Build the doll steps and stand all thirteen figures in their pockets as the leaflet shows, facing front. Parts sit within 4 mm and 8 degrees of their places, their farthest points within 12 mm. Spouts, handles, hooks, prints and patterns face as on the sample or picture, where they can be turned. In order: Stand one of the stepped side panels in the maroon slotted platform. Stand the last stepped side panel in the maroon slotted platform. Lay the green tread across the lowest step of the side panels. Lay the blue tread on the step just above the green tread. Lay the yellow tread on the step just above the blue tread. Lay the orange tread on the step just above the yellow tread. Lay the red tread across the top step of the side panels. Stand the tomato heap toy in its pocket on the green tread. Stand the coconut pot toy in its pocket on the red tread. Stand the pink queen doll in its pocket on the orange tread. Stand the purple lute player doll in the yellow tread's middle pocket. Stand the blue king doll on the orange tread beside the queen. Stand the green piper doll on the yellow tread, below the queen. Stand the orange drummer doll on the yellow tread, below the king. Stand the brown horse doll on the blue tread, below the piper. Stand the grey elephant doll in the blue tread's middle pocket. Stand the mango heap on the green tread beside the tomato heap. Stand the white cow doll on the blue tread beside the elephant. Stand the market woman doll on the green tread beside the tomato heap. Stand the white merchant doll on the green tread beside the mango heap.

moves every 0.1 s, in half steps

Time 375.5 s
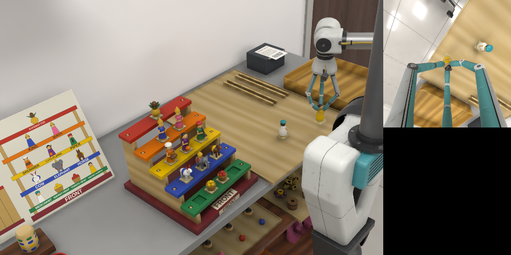C535 R596725584501600500426500568014t500487699i512507699m488507699e670646528

R370478400500492502500
R368478398500492502500
R368478396500492502500e437510553
R366476395500490500500
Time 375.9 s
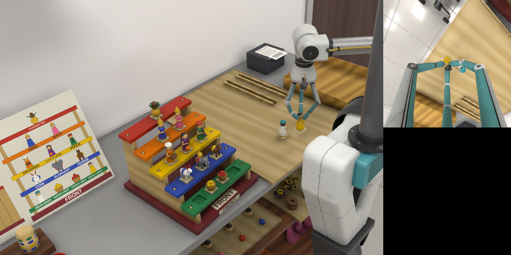C535 R573722566500600501423500564014t500487699i512507699m488507699e661648536

R366476395500490500500e413504562
R366478395500490500500e403504562
R368478398500490502500e393498558
R368478398500490502500e381500556
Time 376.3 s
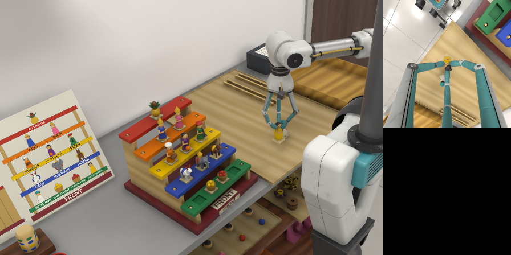C535 R551719550500600501420499560014t500487699i512507699m488507699e644649546

R368478398500490502500i492497498m509494497e371496552
R368480396500490500500e355500545
R368484396500492500500e351500537
R368490398500492500500
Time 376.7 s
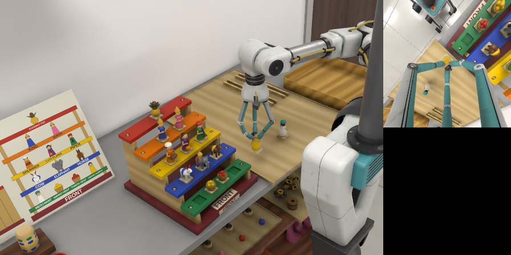C535 R529716534500600501417499555014t500487699i511507699m488507699e620649555

R380504406500492502500
R400514418500490502500
R431522443
R463522465
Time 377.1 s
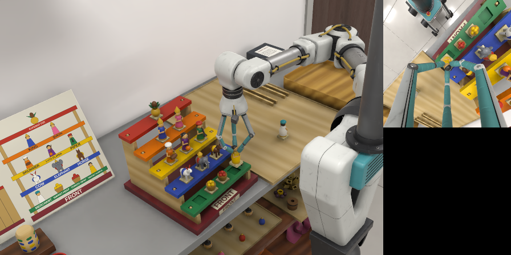C535 R514718522500600502414499551014t500487699i511507699m488507699e598650557

R484520484
R496516494
hold
R500504498
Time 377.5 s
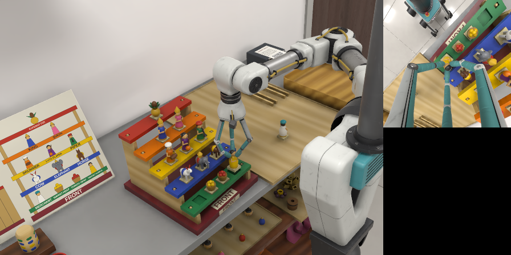C535 R512721521499600501414499551014t500487699i511507699m488507699e596652556

hold
R500500496500498500500
hold
hold
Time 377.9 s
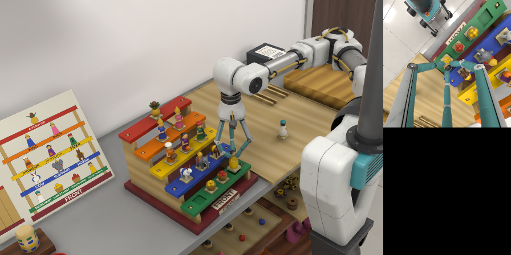C535 R512721521499600501414499551014t500487699i511507699m488507699e596653556

hold
R500502496500498502500
R502504496t500505499i493495497m510494496
R502508496502498502500
R502508496
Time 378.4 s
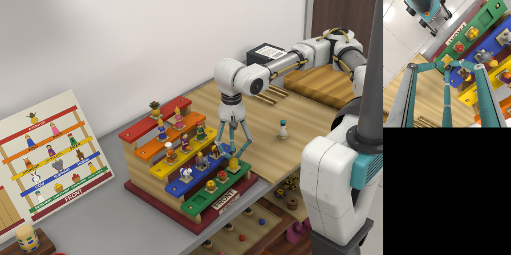C535 R513722521498600501413498550014t500486699i512506699m489507699e597653556

R500510496
R500510496
R500508496
hold
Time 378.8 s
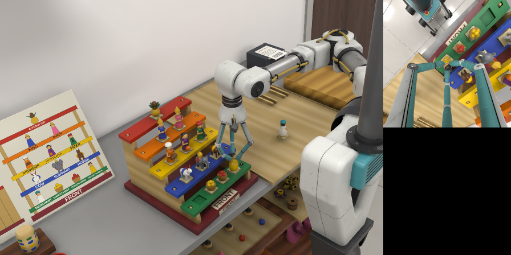C535 R513724521498600502413498550014t500486699i512506699m489507699e597654556

Rt500507498i492497497m508494497
hold
hold
Rt500503499i496498499m505497499
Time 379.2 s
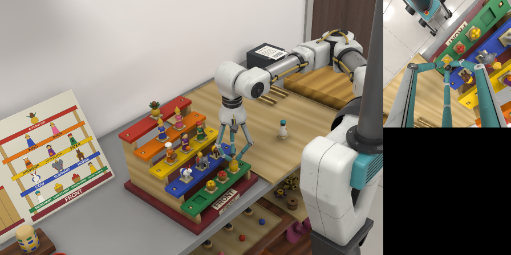C535 R513724521498600502413498550014t500487699i511507699m488507699e597654556

Rt500499500i500499500m501500500
Ri501500500m500501500
Rt500498500i502501500m499501500
Rt500498500i502501500m498501500
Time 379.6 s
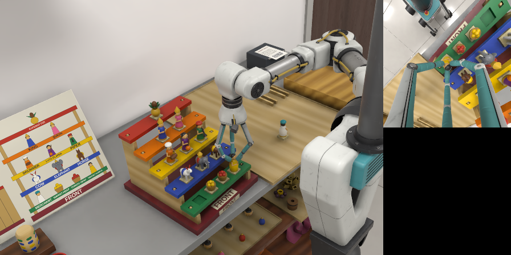C535 R513724521498600502413498550018t500485699i513507699m487508700e597654556

Rt500497500i502501500m498501500
Rt500493500i506504500m494503500
hold
hold
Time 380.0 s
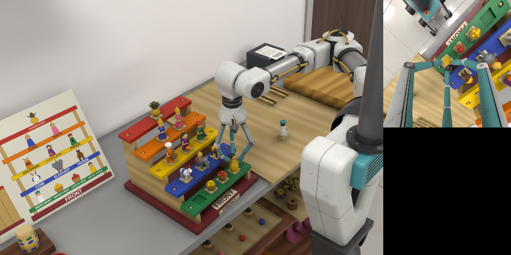C535 R513724521498600502413498550031t500478699i519511699m482511700e597654556

Rm498501500
R500488498
R500468498
R512446512500490500500
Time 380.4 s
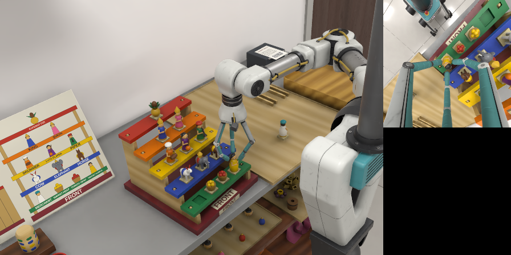C535 R513722521498600502413498549034t500477699i520511699m480512700e597654556

R533432539500472500500
R561438571500458498500t500498500i502501500m499501500e594464500
R586460600500454498500e622474492
R600484618500456498500
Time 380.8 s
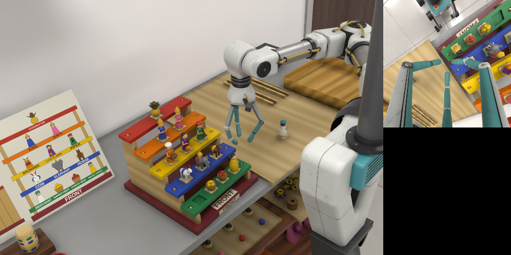C535 R522714533498600501405498530037t500475699i521512699m479513700e609648556

R608504626500460498500
R610516628500464498500
R610522628500466498500
R610526628500466498500
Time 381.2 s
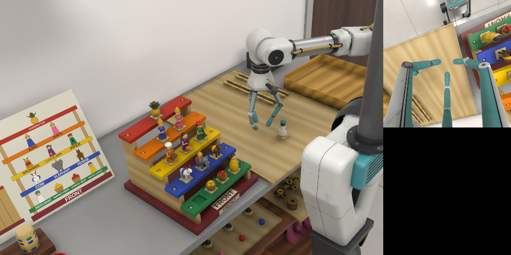C535 R540716554499600500401499510037t500475699i522512699m479513700e630649552

R608530628502464498500e595498464
R606536624502462498500
R598542616502458498500
R580546594502460498500
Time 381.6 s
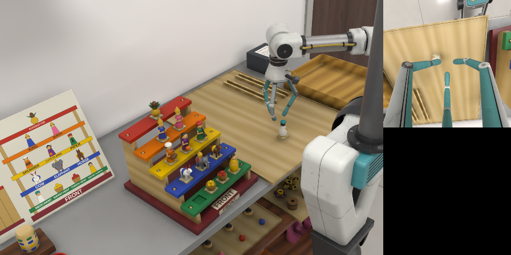C535 R557723574499600499401499489037t500475699i522512699m479513700e644649547

R555546563502468498500
R531538533502478498500
R512524514
hold
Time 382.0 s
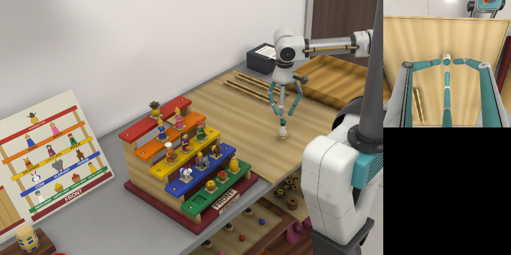C535 R562729581500600500403500477037t500475699i522512699m479513700e647651545

R502504498500498500500
hold
R500498496
hold
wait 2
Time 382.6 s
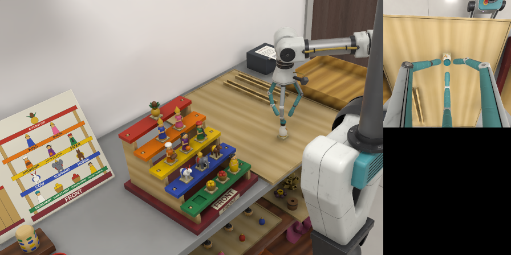C535 R562729581500600500403500476037t500475699i522512699m479513700e647651545

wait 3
R500516496
R500536496502500500500
R500548496
R500546498
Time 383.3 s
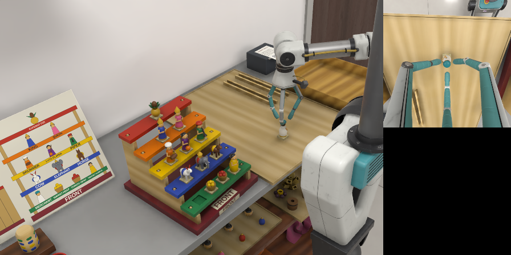C535 R562734581500600500403500476037t500475699i522512699m479513700e647652545

R500530498
hold
hold
Rt500503500i498499500m503498500
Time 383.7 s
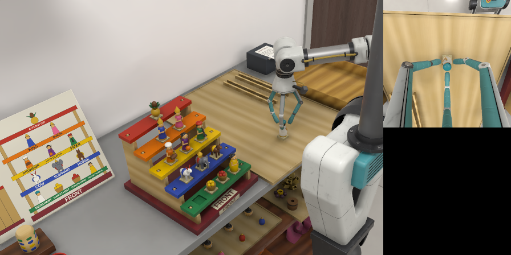C535 R562738581500600500403500476037t500475699i522512699m479513700e646653545

Rt500508500i493496500m508495500
Rt500512500i490494500m511493500
Rt500510500i490494500m505497499
Rt500505500i496498500m504497499
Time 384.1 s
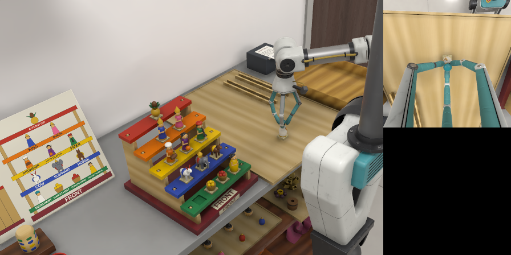C535 R562738581500600500403500476016t500486700i513508700m487507700e646653545

Rt500502499i497499499m505497498
Rt500506497i493495496m511494496
Ri491495496
R500496496t500504499i494497498m507496498
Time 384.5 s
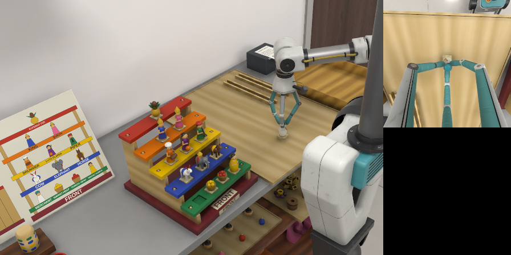C535 R562738581500600500403500476014t500487699i513507699m489507699e646653545

R500486496
R500472496i494498498
R500454496
R500444496
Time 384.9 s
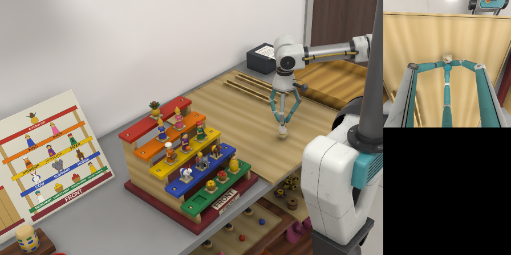C535 R562735581500600500403500476015t500487699i513507699m489507699e647652545

R500448496
R500458496
R500470498
R500482496
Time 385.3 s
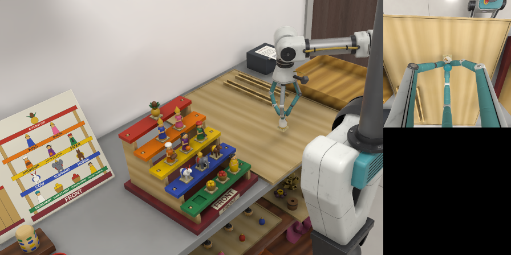C535 R562728581500600501403500476015t500487699i513507699m489507700e647651545

hold
hold
hold
R494486492500504500500
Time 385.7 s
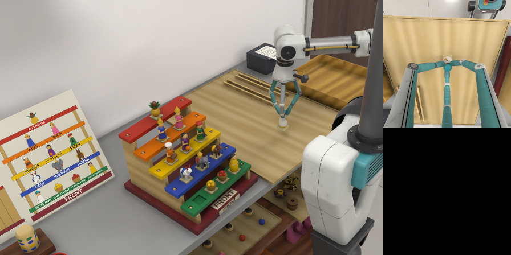C535 R562727581500600500403500476015t500487699i513507699m489507700e647651545

R486474484500508500500
R469458461500518500500
R449448437500528500500
R428440413500534500500e458486521
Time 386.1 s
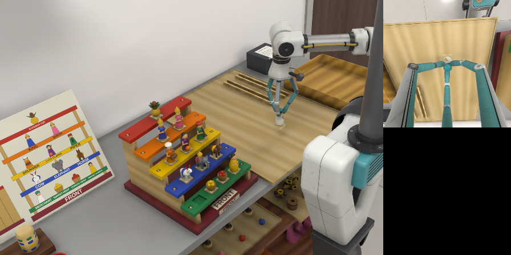C535 R557721575500600500401500487015t500487699i513507699m489507700e645650546

R412438394500538500500e441482527
R402438382500536500500
R398442376500534500500
R398442376500538500500
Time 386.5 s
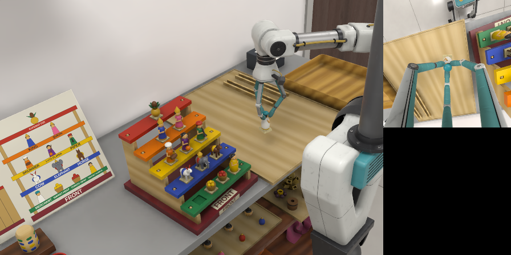C535 R541711557500600501400500507015t500487699i513507699m489507700e634647551

R398444376498542500500
R396444376498546500500
R396446374498548500500
R396446374500548500500e372466514
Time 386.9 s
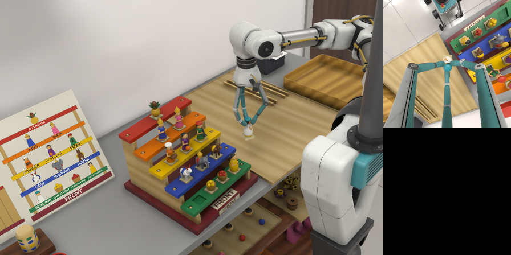C535 R524703537500600501405500531015t500487699i513507699m489507700e615645556

R398446374500548500500e372456506
R398446374500548500500
R396446374500550502500
R394454374500552502500
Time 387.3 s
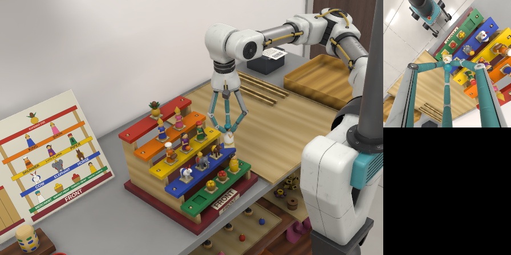C535 R508694517501600501417500556015t500487699i513507699m489507700e591637556

R394468374500556502500
R396498374500562502500
R402530380500570502500e377488458
R418574398500572502500i492498498e397516462
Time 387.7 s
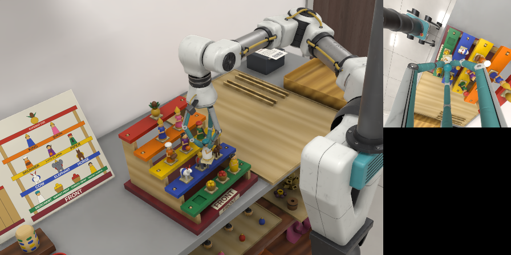C535 R491695498501600501441499581015t500487699i513507699m489507700e567632549

R435608421500570502500t500505498m508496497
R459624447500558502500i491497497m509496497
R479618470500544502500t500506498i491496497m510495497
R492590484500528502500t500505499
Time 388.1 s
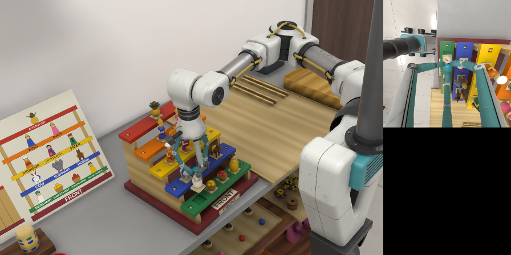C535 R484714490501600501469499595014t500488699i512508699m489507700e556640545

R498560490t500503500i493497498m507497498
R500534494
R500520496t500503499
hold
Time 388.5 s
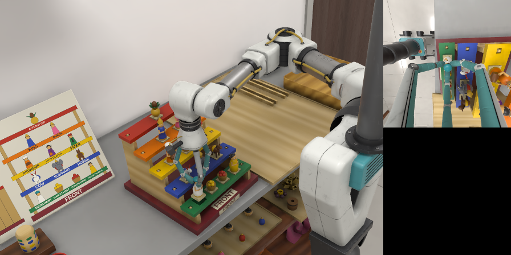C535 R484720489500600501473499596015t500487699i513508699m489507700e555645545

R500506498
hold
hold
hold
R500498496
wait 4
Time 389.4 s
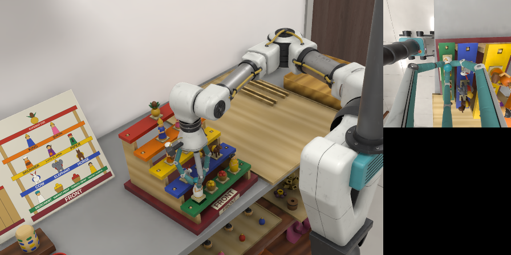C535 R484721489500600501473499596015t500487699i513508699m489507700e555645545

R500500496
hold
hold
R502504496
R502508496502500498500
